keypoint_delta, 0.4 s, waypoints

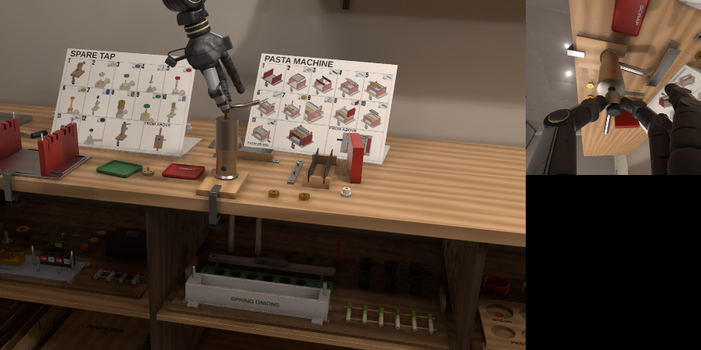R -83 382 1522, 35 94 6, 5 -8 100, 20, tips 0 -23 175, 30 94 176, 0 20 177, -30 94 177. Camera 600, 1 35 94, 100 -3 0

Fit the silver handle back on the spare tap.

R500510500501498515500500485t500532484i500500500m500453472r500500500
